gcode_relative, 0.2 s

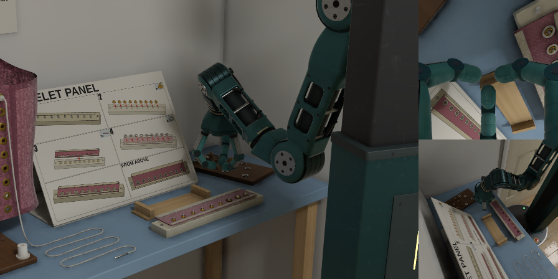R 432 104 815, -1 0 -100, -81 59 1, 19, tips 0 -18 136, 15 9 136, -15 9 136. Base. Camera -1028 729 1391, 88 -36 -30, -37 -93 3

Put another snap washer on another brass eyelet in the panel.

G91 G1 X44.2 Y-17.9 Z0.1 A-0.2 B0.0 C-0.8 S18.8
